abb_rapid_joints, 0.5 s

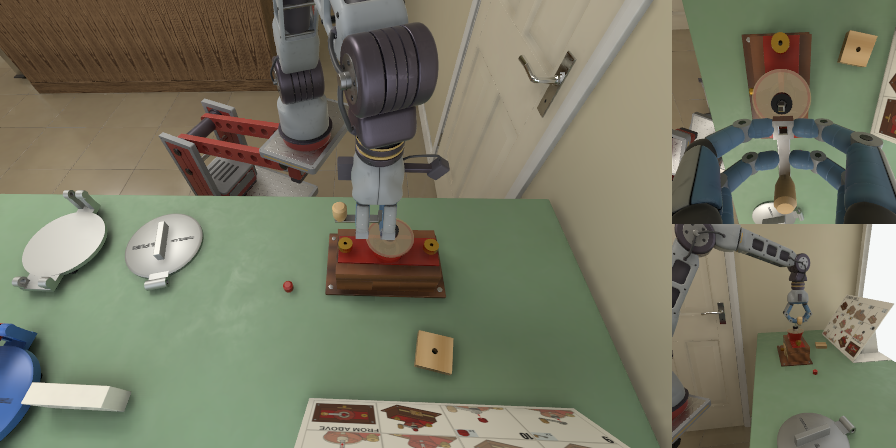R joints 46 23 84 0 74 20, 710 -409 176, 0 1 -100, 41 -91 -1, 15, tips 19 -16 129, 18 15 129, -18 12 128, -18 -13 128. Torso joints 300. Camera 808 -699 593, -29 50 -81, 89 45 -4
MoveAbsJ [46.0,22.5,84.2,0.2,73.6,19.9], vmax, fine, tool0;
g_MoveTo 14.5;
Set_thumb [19.3,-15.6,129.1];
Set_index [18.4,15.0,129.1];
Set_middle [-18.4,12.5,128.0];
Set_ring [-18.4,-13.1,127.9];
Set_torso [299.7];

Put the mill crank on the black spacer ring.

MoveAbsJ [45.0,22.9,84.0,-0.1,73.6,21.1], vmax, fine, tool0;
g_MoveTo 0.0;
Set_thumb [18.9,-3.6,122.0];
Set_index [18.4,-5.1,117.0];
Set_middle [-18.4,-5.6,115.9];
Set_ring [-18.4,5.4,115.8];
